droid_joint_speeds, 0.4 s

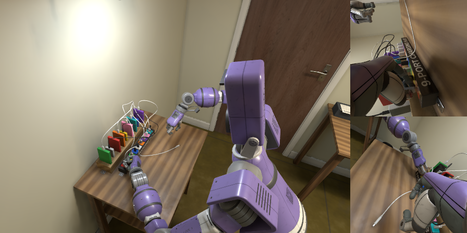R joints 80 73 -60 102 108 -58 -53, 462 -270 120, 2 3 -100, 35 94 3, 16, tips 17 25 107, 17 69 108, 7 44 74, -10 40 66. L joints 63 26 -54 86 42 -19 -68, 628 1 53, 88 -8 -47, 5 100 -8, 1, tips 12 -41 122, 23 -55 125, 7 -58 124, -10 -43 56. Torso joints 400. Base. Camera 179 590 1049, 24 -71 -66, -92 -38 8

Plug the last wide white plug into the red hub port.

[0.00, 0.00, 0.00, 0.00, 0.00, 0.00, 0.00, 0.83, 0.000, 0.000, 0.000, 0.000, 0.000, 0.000, 0.000, 0.000, 0.000, 0.000, 0.000, 0.000, -0.01, 0.01, -0.02, -0.02, 0.01, 0.04, -0.01, 1.00, 0.000, 0.000, 0.000, 0.000, 0.000, 0.000, 0.000, 0.000, 0.000, 0.000, 0.000, 0.000, 0.000, 0.000, 0.000, 0.000]
